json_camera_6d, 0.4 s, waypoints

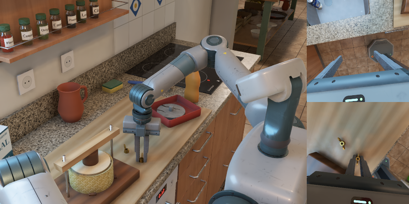R -43 206 1382, -3 88 48, 99 7 -8, 17. L -201 341 677, -2 88 48, 50 -40 77, 128. Base. Camera 1779, 2 -88 -48
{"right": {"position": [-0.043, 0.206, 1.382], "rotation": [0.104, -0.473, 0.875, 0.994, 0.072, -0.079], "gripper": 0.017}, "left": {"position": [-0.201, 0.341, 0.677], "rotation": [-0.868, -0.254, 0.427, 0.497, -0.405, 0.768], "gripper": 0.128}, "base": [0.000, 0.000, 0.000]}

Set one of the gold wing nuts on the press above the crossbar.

{"right": {"position": [-0.043, 0.189, 1.373], "rotation": [0.127, -0.469, 0.874, 0.992, 0.083, -0.099], "gripper": 0.000}, "left": {"position": [-0.201, 0.341, 0.677], "rotation": [-0.868, -0.255, 0.427, 0.497, -0.404, 0.768], "gripper": 0.128}, "base": [0.000, 0.000, 0.000]}
